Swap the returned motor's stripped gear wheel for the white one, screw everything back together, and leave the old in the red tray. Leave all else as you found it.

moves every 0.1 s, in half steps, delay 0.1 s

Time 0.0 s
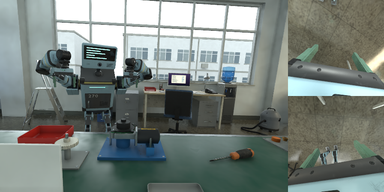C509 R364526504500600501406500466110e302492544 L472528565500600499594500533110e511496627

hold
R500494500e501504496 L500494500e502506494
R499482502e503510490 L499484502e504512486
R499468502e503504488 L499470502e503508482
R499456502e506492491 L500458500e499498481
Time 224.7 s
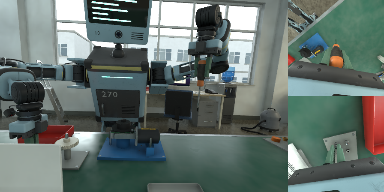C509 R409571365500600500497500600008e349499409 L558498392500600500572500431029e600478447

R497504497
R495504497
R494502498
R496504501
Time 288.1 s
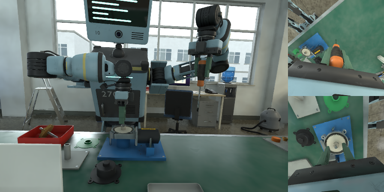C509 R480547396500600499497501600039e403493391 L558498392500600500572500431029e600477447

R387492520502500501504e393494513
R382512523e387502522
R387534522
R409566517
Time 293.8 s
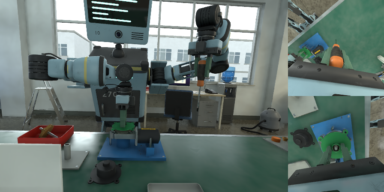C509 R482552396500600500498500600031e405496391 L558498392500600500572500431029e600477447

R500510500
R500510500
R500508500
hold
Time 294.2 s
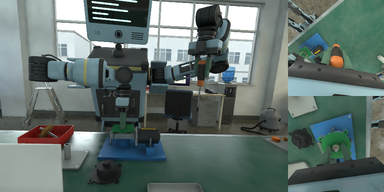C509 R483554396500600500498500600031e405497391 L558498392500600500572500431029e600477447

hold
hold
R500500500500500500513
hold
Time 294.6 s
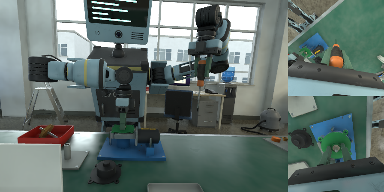C509 R483555396500600500498500600033e405497391 L558498392500600500572500431029e600477447

hold
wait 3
R499472502e499476502
R494446500500500500503 Le501504498
R466448489
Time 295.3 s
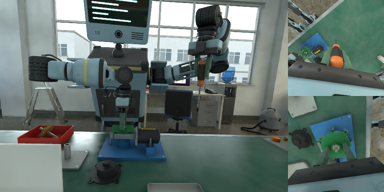C509 R482552396500600500498500600044e405495391 L558498392500600500572500431029e600477447

R433468480502500501503
R401482469
R383492467
R375498465
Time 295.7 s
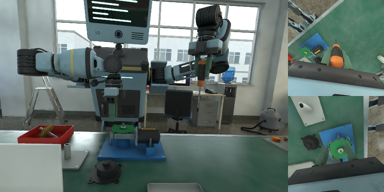C509 R466544391500600500498500600049e385492393 L558498392500600500572500431029e600478447

R377500463500498500505e384504533
R375500463e392500542
R375500465499500502503
R377500465
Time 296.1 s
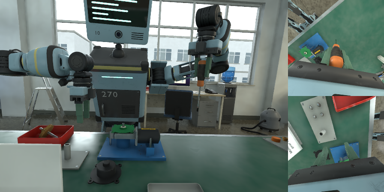C509 R439544383501600500497500600057e360493402 L558498392500600500572500431029e600478447

R377500463502500501503
R375500463
R377504463e430506560
R381516464e441508557
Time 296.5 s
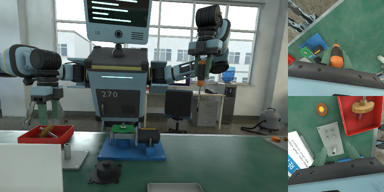C509 R415544376501600501497499600060e346495412 L558498392500600500572500431029e600478447

R387534466499500502504e448514555
R408568473
R433594480
R462596488
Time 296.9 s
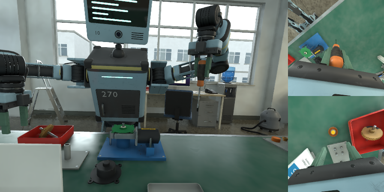C509 R389555369500600501497499600064e335500424 L558498392500600500572500431029e600478447

R485580494
R498546499
R500514500498498499500
hold
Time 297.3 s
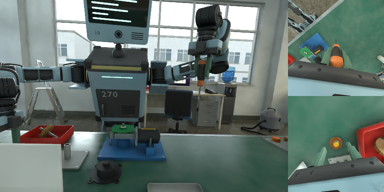C509 R385569368500600501497499600064e334505424 L558498392500600500572500431029e600478447

hold
hold
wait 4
R500520500500502500494
R500538500
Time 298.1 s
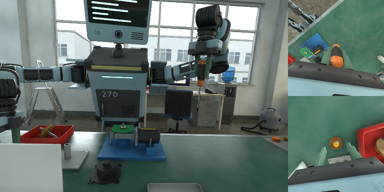C509 R385569368500600500496500600064e334505424 L558498392500600500572500431029e600478447

R498538499
R500528500
R500514500
hold
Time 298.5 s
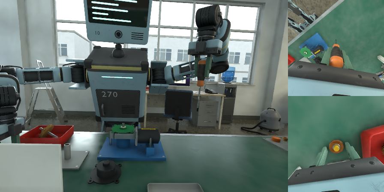C509 R385577368500600500497500600058e335508424 L558498392500600500572500431029e600478447

hold
R500500500500500500460
R500500500500500500460
R500500500500500500460
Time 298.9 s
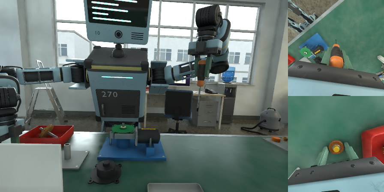C509 R385577367500600500497500600047e335508424 L558498392500600500572500431029e600478447

R500500500500500500490
R500500500500500500490
R500500500500500500490
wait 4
R500486500
R500468500e498482501
R502448501
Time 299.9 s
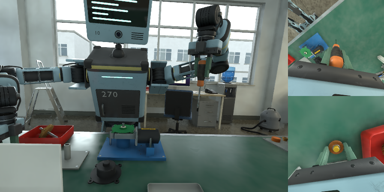C509 R385575367500600500497500600046e335507424 L558498392500600500572500431029e600478447

R505434503
R512422503
R519416505
R530416510
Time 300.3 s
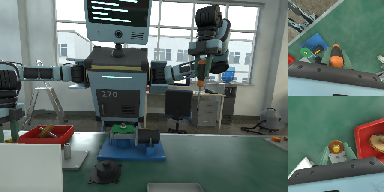C509 R387560368500600500497500600046e334502424 L558498392500600500572500431029e600478447

R544424514
R559440518e524468473
R571456521
R579474523
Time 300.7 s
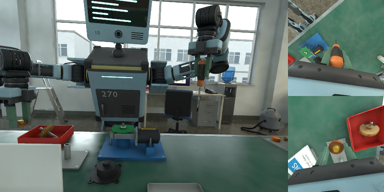C509 R398544371500600500497500600046e337496420 L558498392500600500572500431029e600478447

R585488525
R586498525
R586500525
R586500525
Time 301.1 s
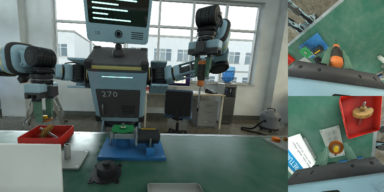C509 R419542377500600500497500600046e349493409 L558498392500600500572500431029e600478447

R586500525e558488460
R586500525
R586500525
R586502525
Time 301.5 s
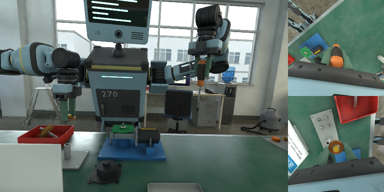C509 R438542383500600500497500600046e363492400 L558498392500600500572500431029e600478447

R586500525
R586500525
R586500525e581492476
R586500525e584488481
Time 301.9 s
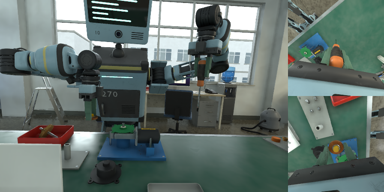C509 R457542388500600500497500600046e380491394 L558498392500600500572500431029e600478447

R586500525
R585504525
R579508523
R565514519
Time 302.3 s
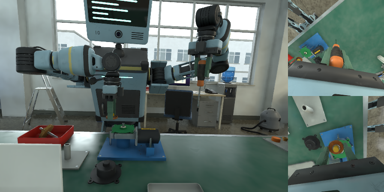C509 R475543393500600500497500600046e398490391 L558498392500600500572500431029e600478447

R550518515
R528520510
R512520503
R502512501
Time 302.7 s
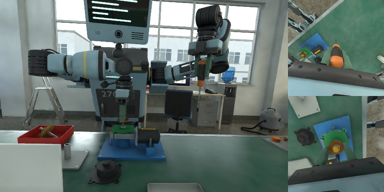C509 R483547396500600500497500600046e405492391 L558498392500600500572500431029e600478447

R500504500
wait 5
R500502500
R500506500
R500510500499500502500
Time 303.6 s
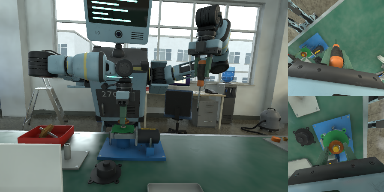C509 R483548396500600500497500600046e405493391 L558498392500600500572500431029e600478447

R500510500
R500510500
R500510500
R500508500
